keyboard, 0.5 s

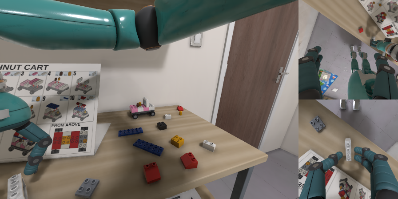R -240 175 133, 1 100 -1, -60 0 -80, 28, tips 0 -23 145, 12 22 146, -12 22 147. L -405 -104 -7, 0 100 0, 69 0 72, 126, tips 0 75 145, 12 -74 147, -12 -74 147. Base. Head -46 15. Camera 237, 0 27 96, 100 0 0

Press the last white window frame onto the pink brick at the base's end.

R> f17 x1
